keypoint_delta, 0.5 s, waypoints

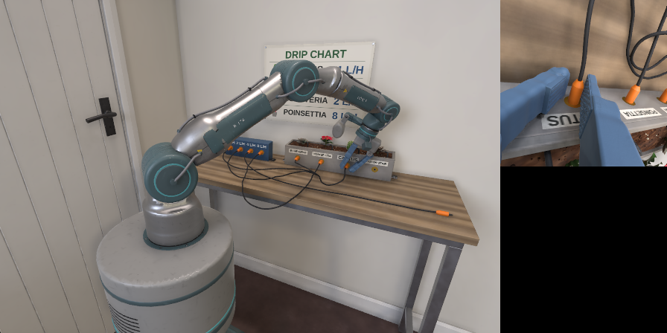R 361 388 956, -35 91 20, -82 -40 41, 19. Base. Camera 432, 0 37 93, 100 1 0

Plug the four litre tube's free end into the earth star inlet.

R501490498496498501504501497 B500500500
